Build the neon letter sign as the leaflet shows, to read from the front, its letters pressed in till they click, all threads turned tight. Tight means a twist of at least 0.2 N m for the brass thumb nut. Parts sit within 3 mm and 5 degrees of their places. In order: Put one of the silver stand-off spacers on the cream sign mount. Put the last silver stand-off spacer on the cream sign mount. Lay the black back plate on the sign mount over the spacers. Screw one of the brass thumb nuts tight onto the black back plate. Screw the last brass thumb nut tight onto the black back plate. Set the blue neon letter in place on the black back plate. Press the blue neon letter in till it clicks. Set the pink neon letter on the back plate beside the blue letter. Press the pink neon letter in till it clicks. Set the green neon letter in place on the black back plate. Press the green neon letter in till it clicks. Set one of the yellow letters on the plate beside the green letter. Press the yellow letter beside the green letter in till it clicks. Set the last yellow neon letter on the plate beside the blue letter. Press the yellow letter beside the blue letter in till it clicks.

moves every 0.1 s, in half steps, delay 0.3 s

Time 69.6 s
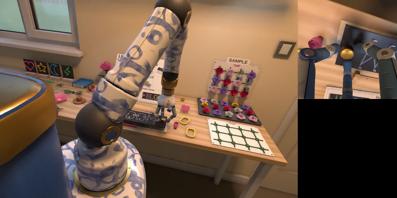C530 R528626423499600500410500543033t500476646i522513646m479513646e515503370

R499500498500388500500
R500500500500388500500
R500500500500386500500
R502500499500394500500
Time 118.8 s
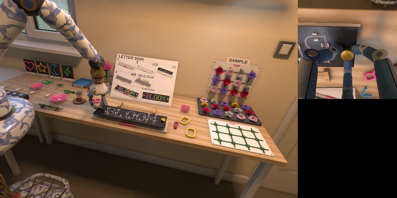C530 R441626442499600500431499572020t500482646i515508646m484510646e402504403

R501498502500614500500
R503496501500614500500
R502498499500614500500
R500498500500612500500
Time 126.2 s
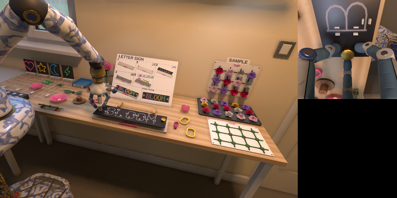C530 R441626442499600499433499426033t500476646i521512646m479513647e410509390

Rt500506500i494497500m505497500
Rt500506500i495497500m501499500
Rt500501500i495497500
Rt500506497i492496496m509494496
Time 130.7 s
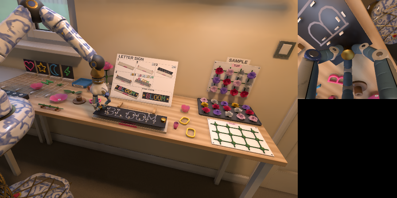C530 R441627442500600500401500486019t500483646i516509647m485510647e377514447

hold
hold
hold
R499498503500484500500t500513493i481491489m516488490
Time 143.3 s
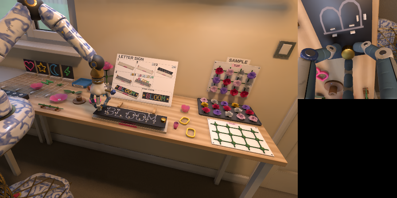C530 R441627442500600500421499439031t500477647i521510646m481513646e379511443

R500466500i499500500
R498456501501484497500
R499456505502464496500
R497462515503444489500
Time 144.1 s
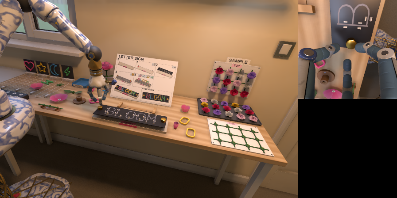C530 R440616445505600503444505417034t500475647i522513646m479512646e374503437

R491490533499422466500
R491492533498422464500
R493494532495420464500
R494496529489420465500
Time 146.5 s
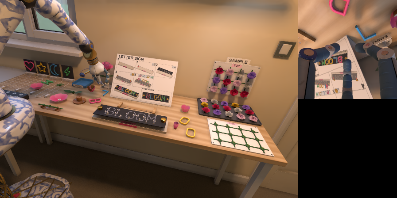C530 R434611489520595524473481595034t500475647i522513646m479512646e388499419

R495510540474422508500
R495516535481430507500
R496520530489442504500e527552526
R497526518497462502500
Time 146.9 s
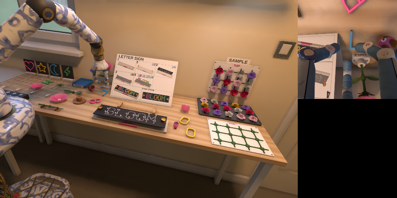C530 R433612498506599509424499565034t500475647i522513646m479512646e399510424

R499532505500482500500
R498524501
hold
hold
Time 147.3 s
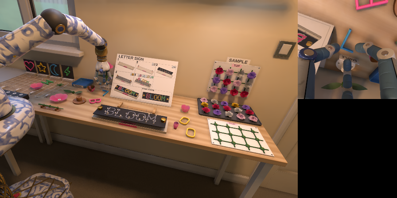C530 R432617503501600503406500533034t500475647i522513646m479512646e405521430

hold
R501512502499500498500t500502500m501500500
R501528502501498497500t500505500i497498500m504498500
R501540506501494495500
R501548509500492493500t500504500i496498500m504498500
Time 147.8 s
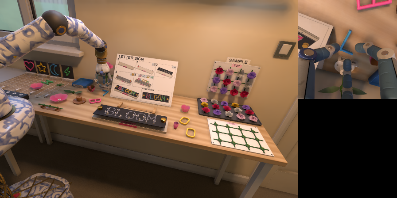C530 R432619503501600503405500532034t500475647i522513646m479512646e405523431

R500552507500494493500i496498500
R500550504t500505498i494497498m506496498
R501538502t500501500i499499500m500499500
R500526500t500499501i500500501
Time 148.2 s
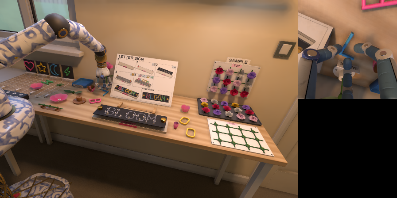C530 R432626504504600504405503530027t500480647i520511646m482511646e406526434

R500512500t500498501m498501501
R500504500
hold
hold
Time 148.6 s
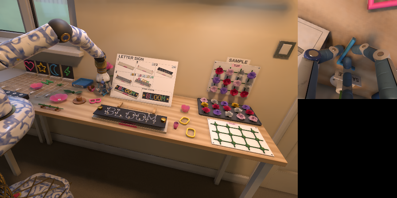C530 R432636505506600504404505528020t500482646i516509646m484509646e406530436

Rt500505500i496498500m504498500
hold
Rt500505500i496497500m504498500
Rt500505500i496497500m504498500
Rt500501500i496498500m504498500
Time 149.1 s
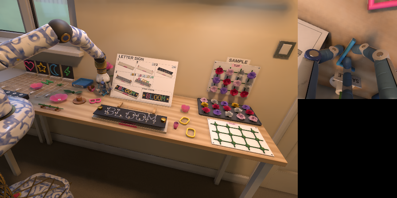C530 R432637505506600504404505528018t500484647i515509647m485508647e406531436

Ri496497500m501500500
Ri495497499m500500499
Rt500506497i496497497m505496497
Rt500511495i492495494m510493494
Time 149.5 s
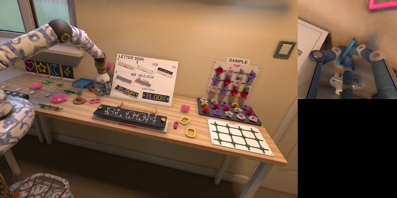C530 R432637505506600504404505528011t500486647i511507647m488507647e406531436

Rt500514493i489493492m514491492
Rt500513494i490492493m511492493
Ri490492494m510492494
hold
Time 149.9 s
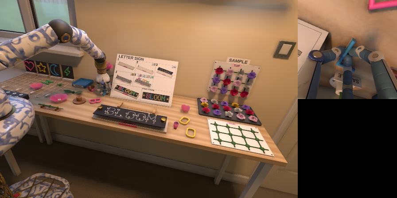C530 R432637505506600504404505528006t500488646i508506645m492506645e407531436

hold
R500480500
R500460500502502499500
R498446497507514496500
R500442493513528495500
R505442485525540490500
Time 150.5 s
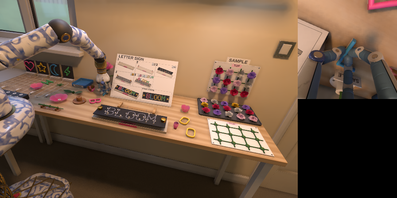C530 R432635505506600504404505528004t500488647i507506645m493506645e406530436

R509444476537546488500
R512448465543550487500
R515456459544552488500
R520466454542556497500
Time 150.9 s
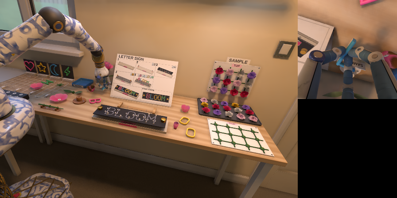C530 R433624503513598513411505546004t500488647i507506645m493506645e402518430

R525474447540562505500
R529482442531566514500
R530488439525568520500
R533494437523570524500
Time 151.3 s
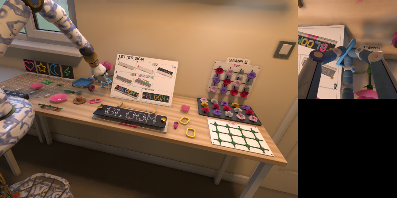C530 R437614495530589535437491577004t500488647i507506645m493506645e389501422

R531498438524572525500
R532500440526572524500
R532500440525570523500
R530500439525570523500
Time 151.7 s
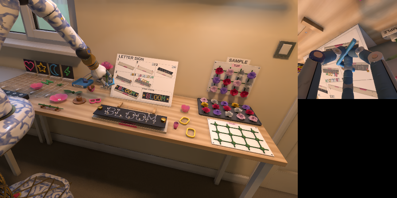C530 R443611482537585536485467593004t500488647i507506645m493506645e383496419

R531500438526570522500
R531500438524570521500
R531500438520568523500
R530500444511564531500
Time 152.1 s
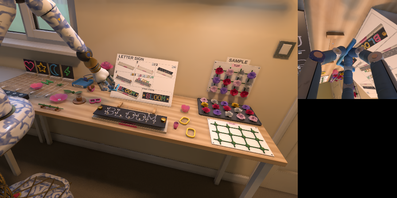C530 R450611469540586532541452578004t500488647i506506645m493506645e384495415

R530500448501558541500
R529502454492552546500
R528504456486548547500e547536517
R528508456482546545500
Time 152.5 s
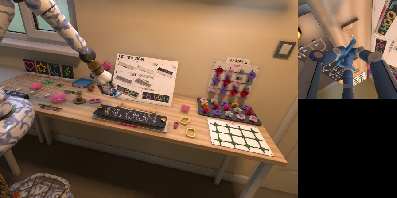C530 R457611455538589523581456539004t500488647i506506645m493506645e386495412

R527516455483544542500
R522524462486538531500
R517530469489532520500
R509536483494520510500
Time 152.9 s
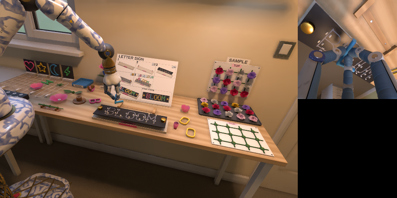C530 R463612445510599505599489506004t500488647i506506645m493506645e396502415

R503536494498508504500
R499522498
R500506500
R500500500
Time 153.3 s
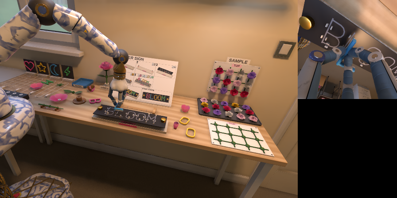C530 R466617438494600497598506483004t500488647i506506645m493506645e405512418

R500500500502500499500
hold
hold
R502510499
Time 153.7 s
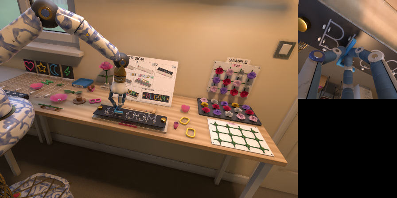C530 R466621438493600496598506482004t500488647i506506645m493506645e406514419

R502522499503502501500
R500524500
R500520500
R500512500
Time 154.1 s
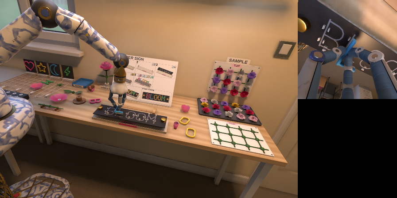C530 R466622438493600497598506482004t500488647i506506645m493506645e406514419

hold
hold
Rt500509496i493494495m507494495
Rt500503499i498498499m503498499
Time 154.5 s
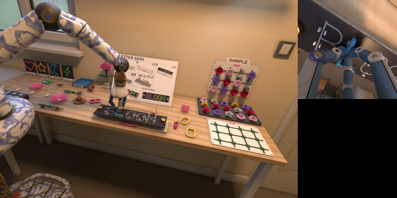C530 R466627438493600498598507481004t500488647i506506645m493506645e408516419

Rt500499500i501500500m499500500
Rt500499500i501501500m499501500
Rt500499500i501501500m498501500
Rt500498500i502501500m498501500
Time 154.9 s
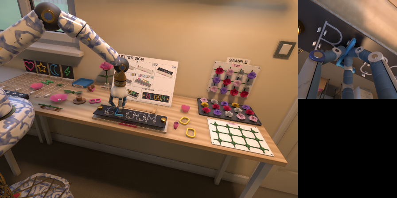C530 R466627438493600498598507481004t500487647i507506645m493506645e408516419

Rt500495499i506503500m494503500
Rt500489499i512505501m486506501
Rt500490499i512505501m482507501
Rt500493500i510504501m489504501
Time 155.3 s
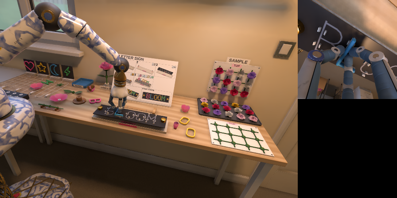C530 R466627438493600498598507481008t500485647i508508645m492507645e408516419

Rm496501501
Rm499500501
Rm499500501
R500494500i501500500
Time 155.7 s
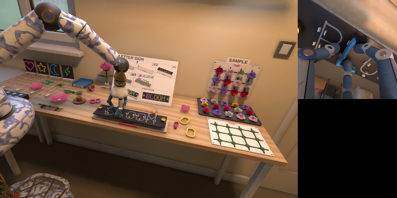C530 R466627438493600498598507481034t500474646i520513646m478513646e408516419

R500488500
R500480500
R500476500500502500500
R503484498499512498500
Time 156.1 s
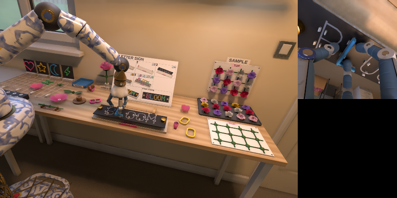C530 R466626438493600498598507481037t500473647i523514646m477513647e408516419

R508494493500522496500
R509500492500528496500
R508500491500530496500
R511500491500530496500
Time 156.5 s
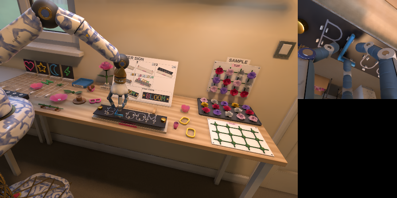C530 R467622437494600498597506475037t500473647i523514646m477513647e407514418

R511500491500528496500
R509500492500528496500
R508500493500526496500
R506504494500516496500
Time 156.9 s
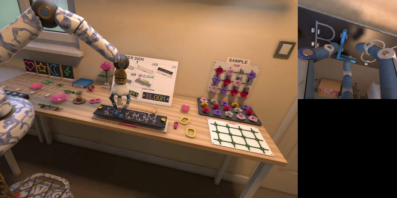C530 R469622436497600499589502454037t500473647i523514646m477513647e406514419

R502510499
R500510500
R500510500
R500512500
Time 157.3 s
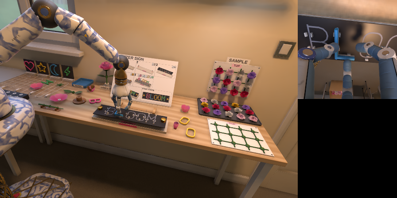C530 R471623434499600499581500441037t500473647i523514646m477513647e406514420

R500514500
R500516500500500500500
R500520500t500501500i498498499m502498499
hold
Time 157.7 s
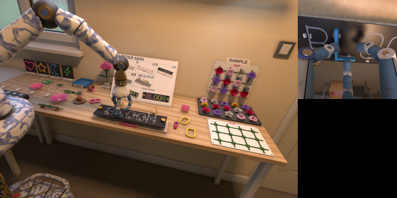C530 R471624434500600499581500441037t500474646i523514646m477513646e406515420

Rm502498500
hold
hold
R500498500
R500478500499498498500t500499501i501501501m500499501
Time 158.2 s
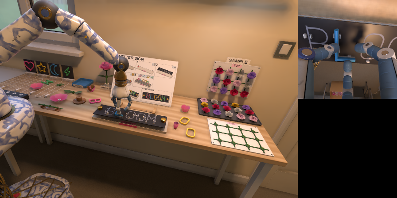C530 R471624434499600500581500441035t500474646i521512645m477514645e406515420

R494458506502492492500t500498501i503502501m498501501
R483448514505486485500t500497501i503502501m497502501
R473456529510482473500t500498500
R465468539515476461500
R457478541518474455500
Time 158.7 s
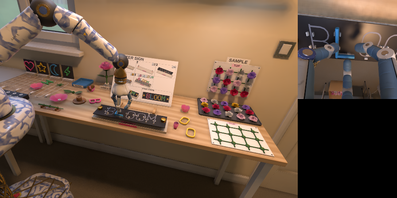C530 R471621434500600499581500442035t500474646i522512646m478513646e404511419

R454486545517472453500
R455492547512470461500
R454496552506468471500
R447498560499462482500
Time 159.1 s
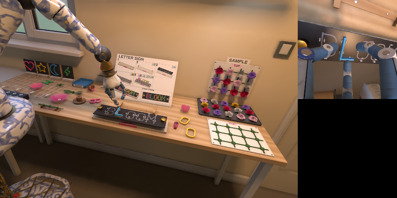C530 R464612443526596513588482456040t500472646i524514646m476514647e390498414

R442500568492456491500
R446500566485458502500
R453500562479464512500
R457502557472468523500
